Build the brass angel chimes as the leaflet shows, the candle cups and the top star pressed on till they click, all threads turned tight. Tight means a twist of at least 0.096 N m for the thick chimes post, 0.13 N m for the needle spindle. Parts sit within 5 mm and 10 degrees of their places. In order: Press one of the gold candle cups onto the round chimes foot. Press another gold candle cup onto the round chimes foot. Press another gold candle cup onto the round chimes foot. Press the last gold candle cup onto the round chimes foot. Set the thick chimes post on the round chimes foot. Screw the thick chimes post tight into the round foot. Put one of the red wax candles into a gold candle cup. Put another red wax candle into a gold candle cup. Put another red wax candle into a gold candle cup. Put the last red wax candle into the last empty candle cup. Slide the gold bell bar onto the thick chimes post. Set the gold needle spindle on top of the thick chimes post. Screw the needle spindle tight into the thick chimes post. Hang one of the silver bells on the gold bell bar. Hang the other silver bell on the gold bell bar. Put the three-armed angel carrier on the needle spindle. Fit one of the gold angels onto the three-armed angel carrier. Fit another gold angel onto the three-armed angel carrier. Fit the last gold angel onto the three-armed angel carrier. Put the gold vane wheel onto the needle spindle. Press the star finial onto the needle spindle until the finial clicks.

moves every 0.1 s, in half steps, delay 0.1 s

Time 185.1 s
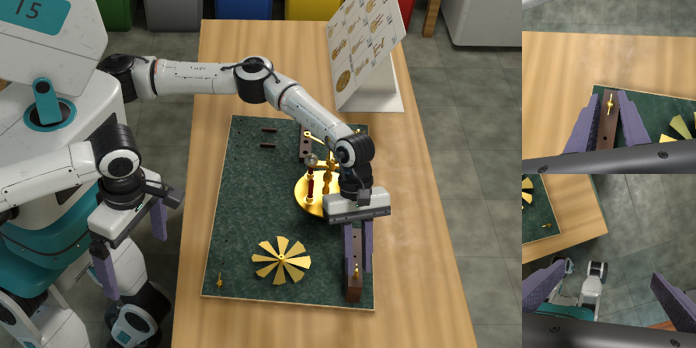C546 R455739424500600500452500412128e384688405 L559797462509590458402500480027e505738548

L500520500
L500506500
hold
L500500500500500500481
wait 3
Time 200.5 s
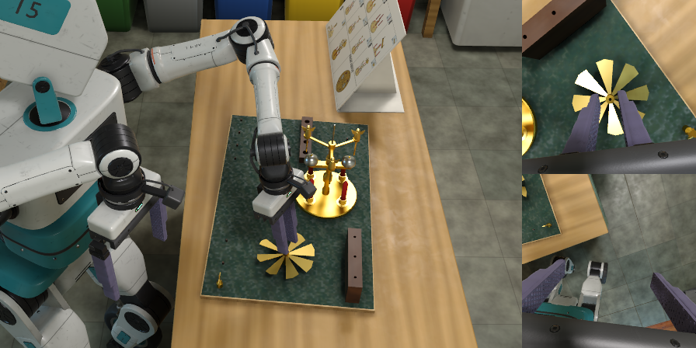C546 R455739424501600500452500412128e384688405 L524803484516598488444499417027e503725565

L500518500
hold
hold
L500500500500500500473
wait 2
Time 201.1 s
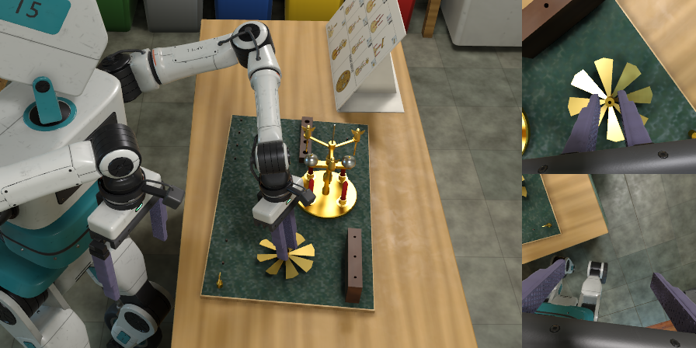C546 R455739424500600500452500412128e384688405 L524808483516598488444499417027e504727564

hold
hold
hold
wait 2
L500472500
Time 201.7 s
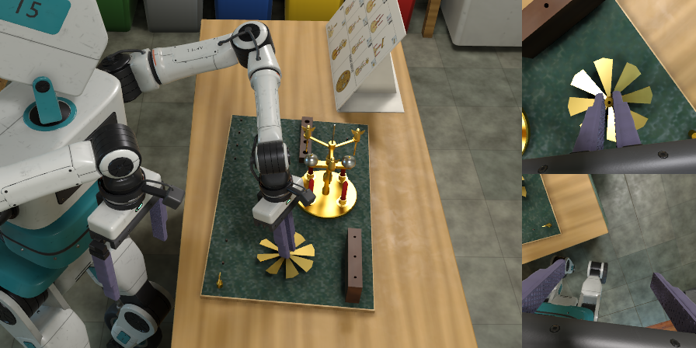C546 R455739424500600500452500412128e384688405 L524808484516598488444499417013e504727564

L501440503500498500500
L505408510500496500500
L509392521500494500500
L519386535502490501500
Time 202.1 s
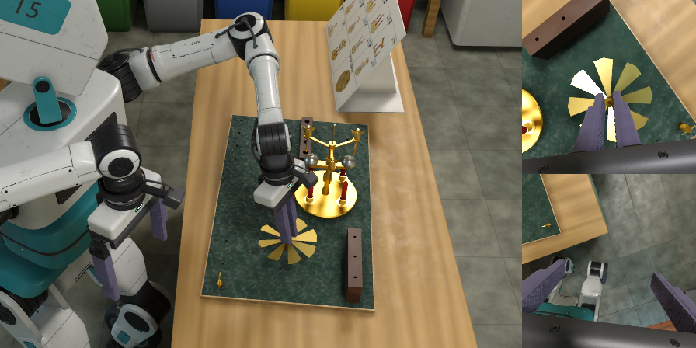C546 R455739424500600500452500412128e384688405 L525793485516598488445499416013e503722566

L525388548502486501500
L528392557500484500500e477460532
L532398563500482500500e475464531
L536402569502480501500
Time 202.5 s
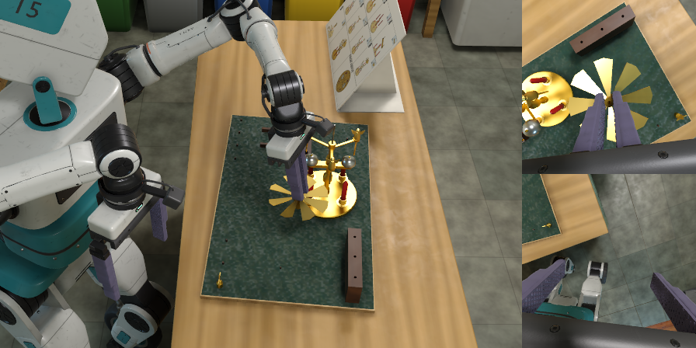C546 R455739424500600500452500412128e384688405 L530769496517598490454499411013e498714573

L538410574502478501500
L543422585500476500500
L548436595501474498500
L552458601501470498500
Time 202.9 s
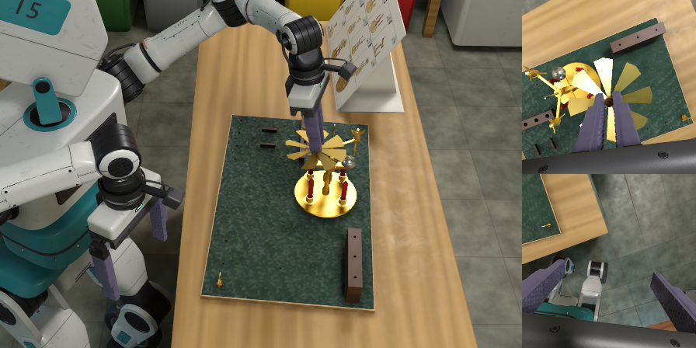C546 R455739424501600500452500412128e384688405 L539750513518598493470499405013e494709579

L552480601500470500500
L541492584500476500500e491504531
L529496558501484498500e492500521
L515498529501490498500
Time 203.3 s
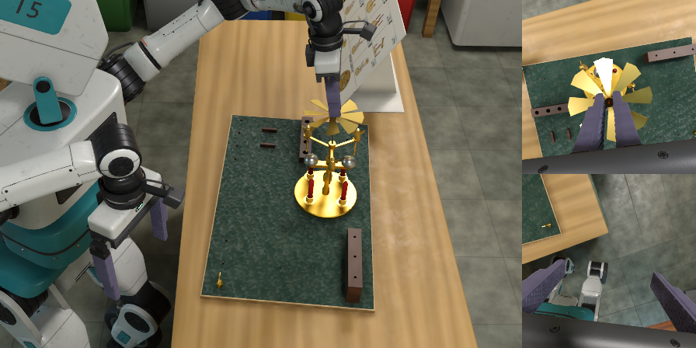C546 R455739424501600500452500412128e384688405 L548746531519598496488498401013e492710587

L505500508
hold
hold
hold
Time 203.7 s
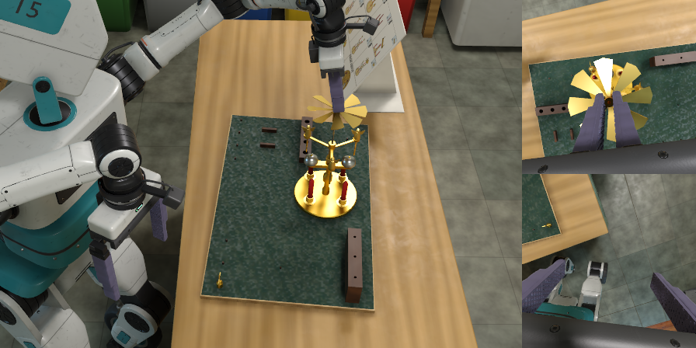C546 R455739424500600500452500412128e384688405 L551746535520598497492498400013e491710588

hold
L498512499
L497522501503502499500
L499526502
L500524500500500500500
